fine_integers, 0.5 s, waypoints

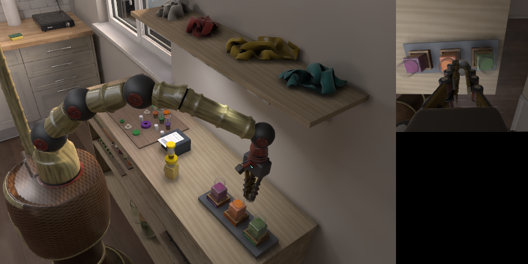R 561 -571 197, 0 1 -100, -1 -100 -1, 11. Base. Camera -130 -1107 1112, 50 63 -60, 79 -61 2
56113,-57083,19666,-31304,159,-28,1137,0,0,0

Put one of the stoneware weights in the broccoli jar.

54512,-64065,18552,-31386,157,-44,725,15,-4,-1
